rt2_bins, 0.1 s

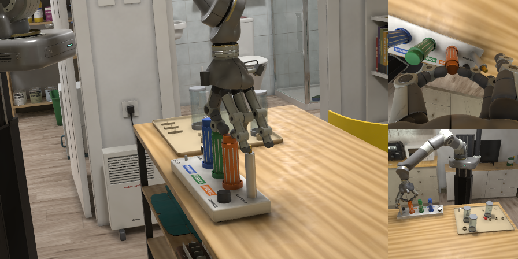R 679 -240 154, 0 -4 -100, 70 -71 3, 20, tips 0 -24 157, 30 101 174, 0 19 160, -30 100 174. Base. Camera 951 -1618 534, -24 94 -25, 97 23 -7

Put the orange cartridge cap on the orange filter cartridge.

0 128 128 129 128 128 128 215 128 127 128 128 128 128 128 129 128 128 128 128 128 128 128
